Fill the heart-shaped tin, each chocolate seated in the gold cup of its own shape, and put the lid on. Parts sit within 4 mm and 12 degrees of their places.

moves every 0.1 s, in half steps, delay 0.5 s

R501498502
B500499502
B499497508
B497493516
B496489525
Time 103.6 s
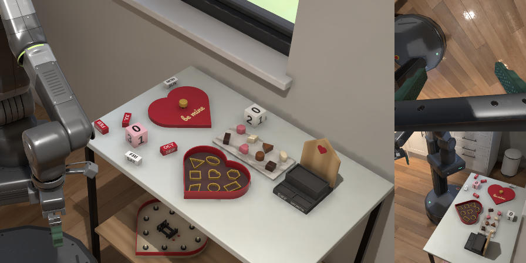C541 R435777488500600500529500404110e405670562

R498500501 B496486532
B495483539
B494480547
B493477554
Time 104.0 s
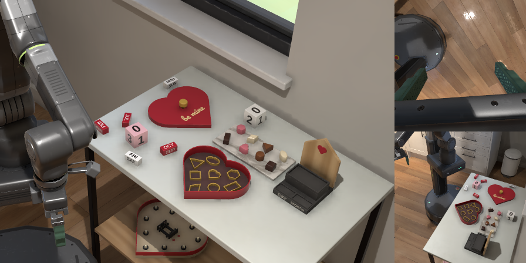C541 R438777489500600500531500405110e406670561

B493474559
B492472564
B491470569
B491468573
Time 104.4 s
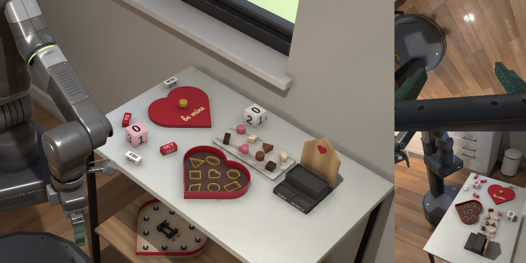C541 R449777489500600500542500409110e408670557

B491467576
B491466579
B491465581
B491464582
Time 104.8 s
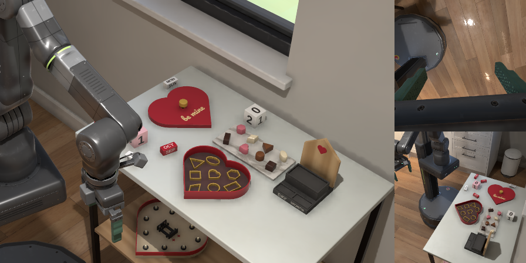C541 R466777493500600500559500419110e414670552

B491464581
B491465580
B491466579
B491467577
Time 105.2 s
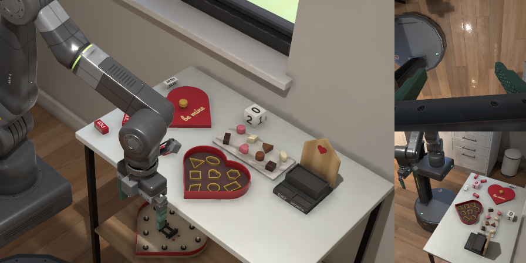C541 R487777503500600500577500436110e422670548

B491468573
B491470569
B492472564
B493475559
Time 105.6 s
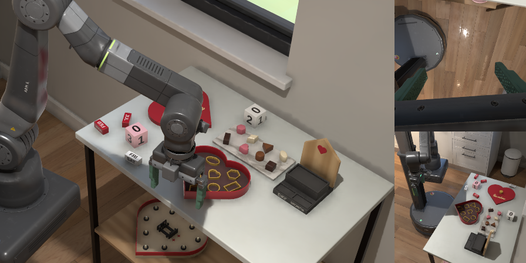C541 R503777516500600500589500454110e428670546

B494477553
B494480546
B495483539
B496486532
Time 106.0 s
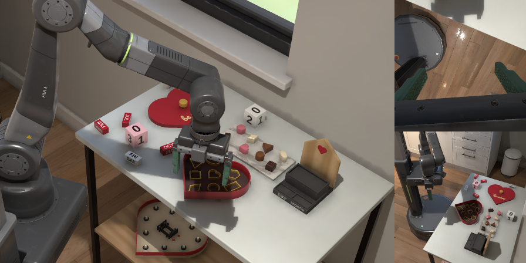C541 R516777532500600500597500475110e437670545

B496490525
B497493516
B499497508
hold
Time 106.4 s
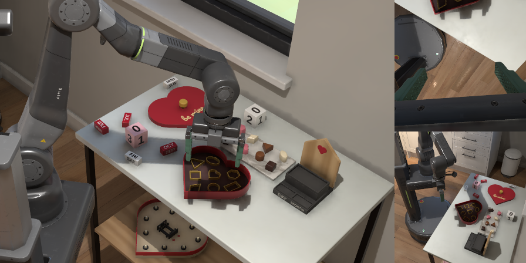C541 R523777546500600500600500490110e443670546

hold
hold
R501500502500500500497
R506506513
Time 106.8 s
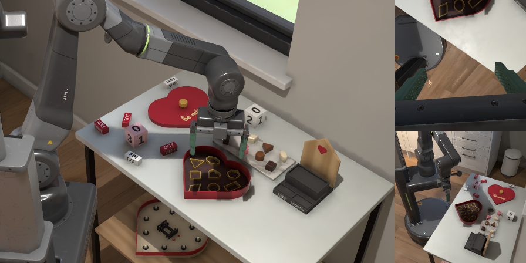C541 R525777551500600500600500497110e446670546

R512514525500498500490
R523526541500496500500
R535536556500494500487
R543542568500494500500
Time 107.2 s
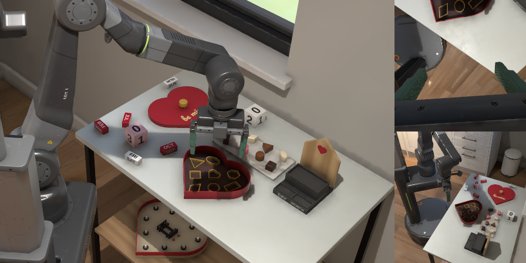C541 R525777552500600500600500497110e446670546

R544544572500494500492
R545546574501492497500
R547546575501492497491
R547546575500494500500
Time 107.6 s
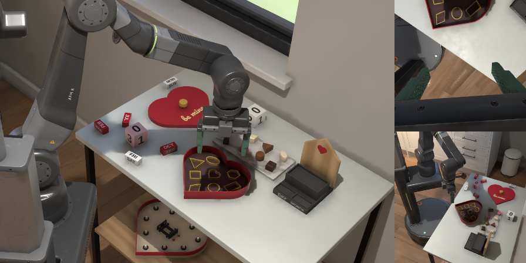C541 R529782558500600500600500499092e450672549

R547548575500494500492
R547548575501492497500
R546546573501492497491
R546546573502492499500
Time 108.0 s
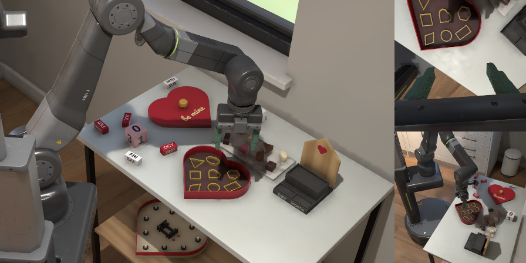C541 R541793577500600500600500505075e466682561

R547546575502494499492
R546546573502494499500
R546544571500492500493
R542540566499494498500
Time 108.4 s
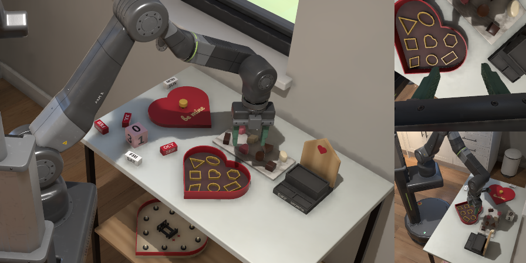C541 R552804594500600499599500511058e478693572

R538538559501494497496
R530540547
R521542533502498499500
R510536518
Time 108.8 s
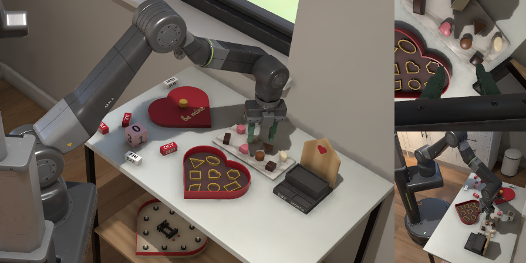C541 R561813608499600500599501515043e485705580

R502526506
R500512500
hold
R497498499
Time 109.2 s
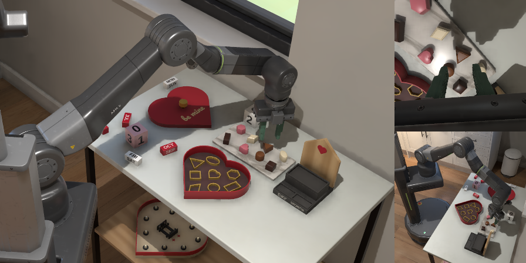C541 R569824621500600500598501519039e493722590

hold
hold
hold
R497496499
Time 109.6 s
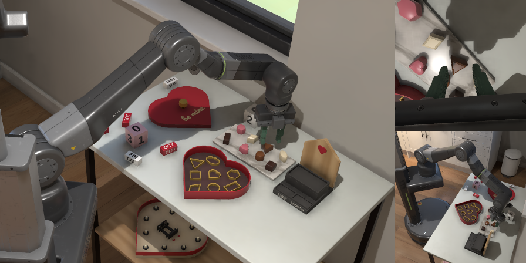C541 R570828622500600500598500519039e494725591

R497494497
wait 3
R498508501500498500500
R498516501
R500518500
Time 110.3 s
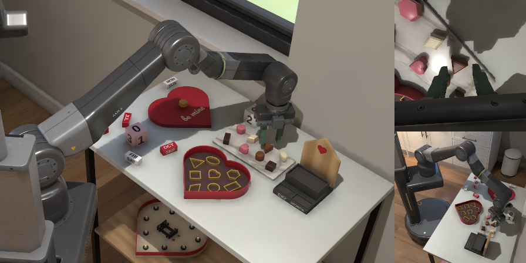C541 R570827622500600500598500519039e494725591

R499518498
R497518497
R497512497
R497504499
hold
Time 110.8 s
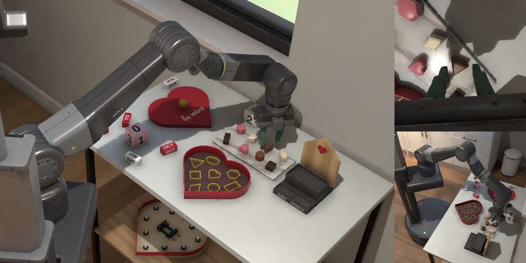C541 R570829623500600500598500520039e494726591

R497498499500500500486
hold
hold
hold
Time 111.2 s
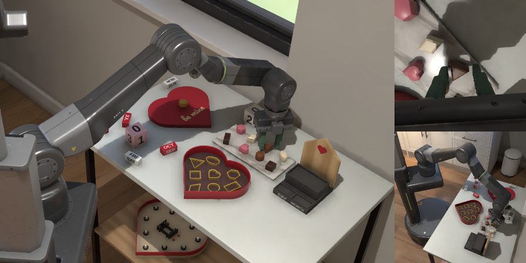C541 R570833622500600500598500520039e495728592

R499494498
R499482498
R497464499499500498494
R486440496
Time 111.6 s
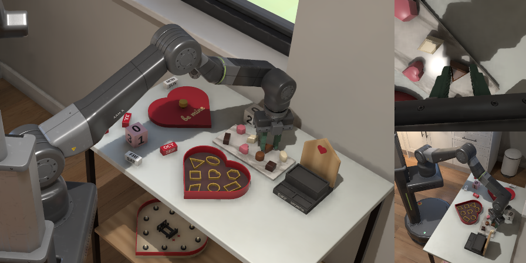C541 R570834622500600500598500520029e495728592

R472428490
R443444480500496500500
R413472471501494502500
R399488467501494502500
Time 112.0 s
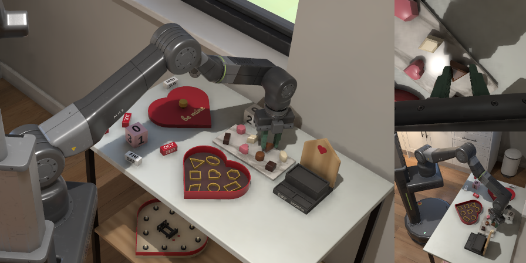C541 R570830622500600500598500520028e494726592

R397494466500494500500
R397498468500494500500
R397498468498494501500
R397498466499492503500
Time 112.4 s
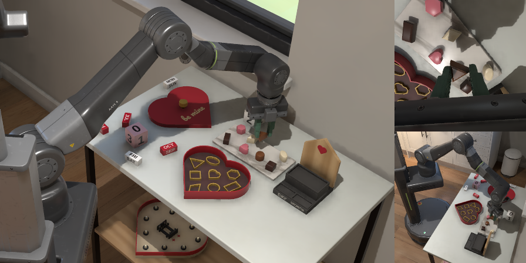C541 R558819619500600500597500522028e485710588

R399502467501492502500
R418518472
R437532480500498500500
R465536488
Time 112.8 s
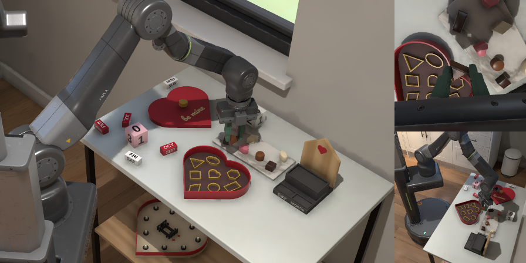C541 R538818612501600500597499526028e476699585

R486528496
R496516499
hold
hold
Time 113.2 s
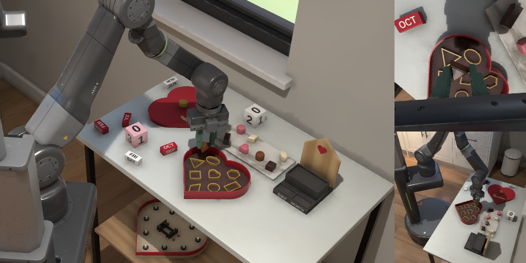C541 R517822605500600500595500531028e466690583

hold
R499510498
R499524498500498500500
R497528499
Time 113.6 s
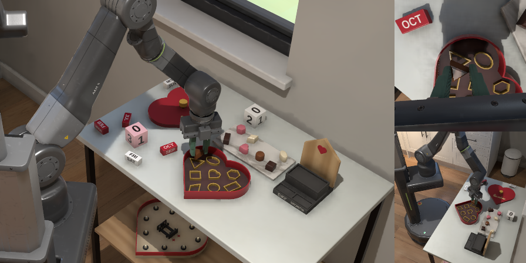C541 R516827605500600500595500531028e467692584

R497524499
R497520499
R500516500500500500510
R499510498500500500506
R497502499
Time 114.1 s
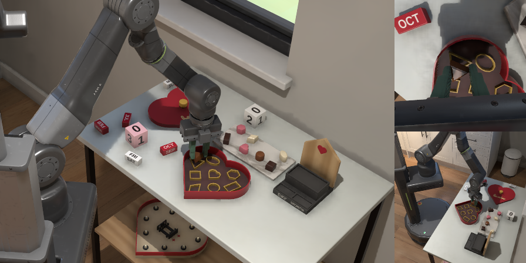C541 R516831605500600500595500532028e469694586

R497498499
hold
hold
hold
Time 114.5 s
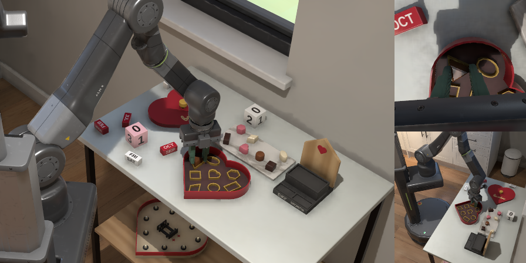C541 R516835605500600500595500532031e471697588

hold
hold
R497482499
R500464500
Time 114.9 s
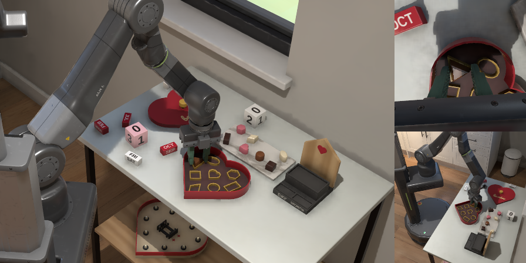C541 R516835605500600500595500532034e471697588

R507446508
R517438520500502500500
R536454541500508500500
R555478560500512500500
R565496572500514500500
R565498574500514500500
R565498574500514500500
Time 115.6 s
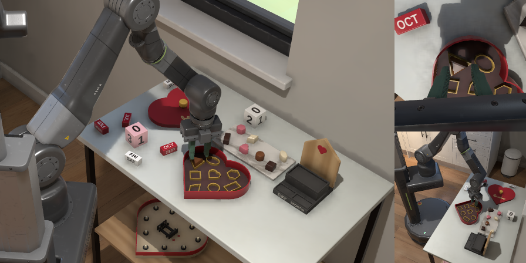C541 R517826606500600500595500531034e467692584

R565498572501514497500
R559500565501512497500
R550500558502510499500
R542508545502508499500
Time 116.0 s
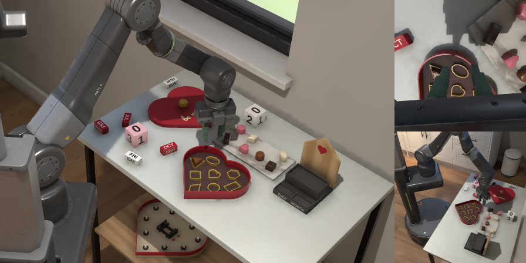C541 R529822620500600500597500522034e472699590

R532518534500506500500
R517524520500504500500
R505522509
R500512500
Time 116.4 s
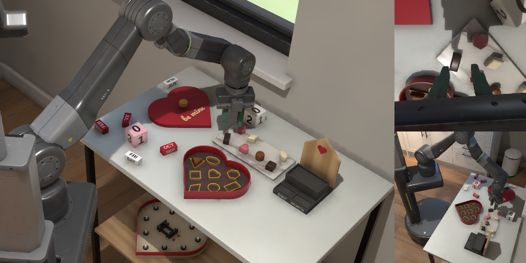C541 R542822634500600500599500514034e477708596

hold
hold
hold
R497506499
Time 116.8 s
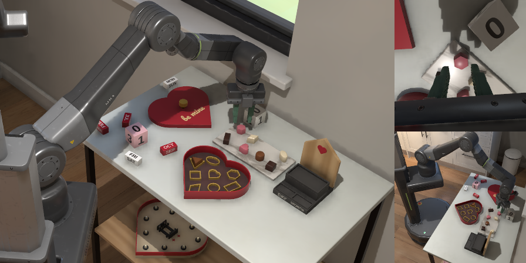C541 R549826643499600499600501509034e482719602

R497514499
R497518499499498498500
R499518498
R499516498
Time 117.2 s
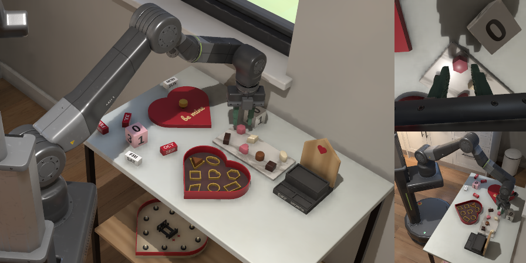C541 R549828643500600500600500509034e482720602

R499512498502500499488
hold
hold
hold
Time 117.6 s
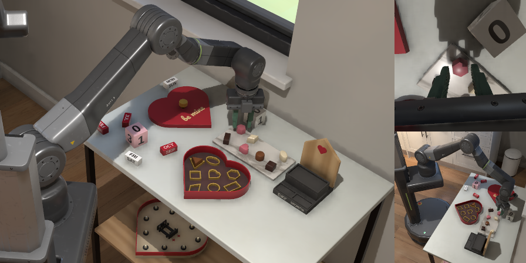C541 R549832643500600499600500510034e483722603

R497494499
R497482499500500500494
R497464497
R496442489
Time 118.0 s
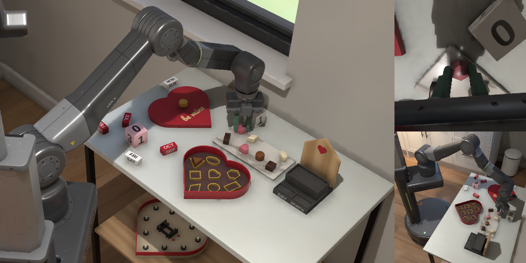C541 R549833643501600500600499510026e483723603

R495430478500502500500
R492446463500516500500
R491470446500532500500
R488488430500540500500
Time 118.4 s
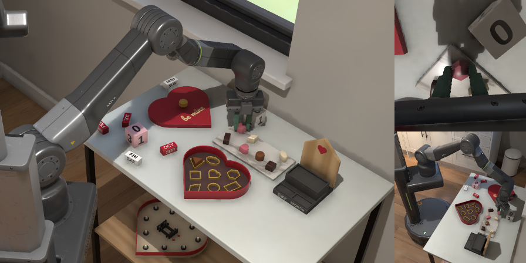C541 R549831643500600500600500510026e483722602

R486494416501542502500
R483496407500546500500
R482498399500550500500
R482498405500546500500
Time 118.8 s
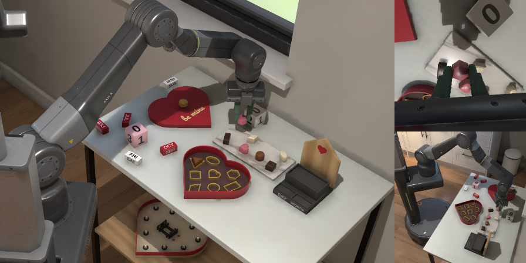C541 R548819636501600500600499501026e480713598

R486498416498542501500
R488500437498542501500
R491504451500538500500
R491518459500524500500
